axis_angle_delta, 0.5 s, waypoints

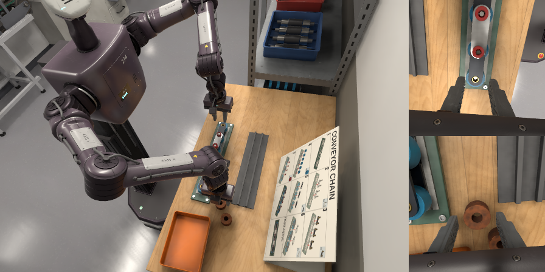R 535 -226 43, 0 0 -100, 100 1 0, 54. L 449 96 132, 0 0 -100, -100 -1 0, 34. Base. Camera 692 -545 944, -28 53 -80, 94 31 -12

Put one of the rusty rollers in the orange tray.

right position: 0.1 0.0 -2.6; rotation: -0.24 -0.94 -0.22 0.1
left position: 0.0 0.0 0.0; rotation: 0.17 -0.86 0.48 0.1
base: 0.0 0.0 0.0
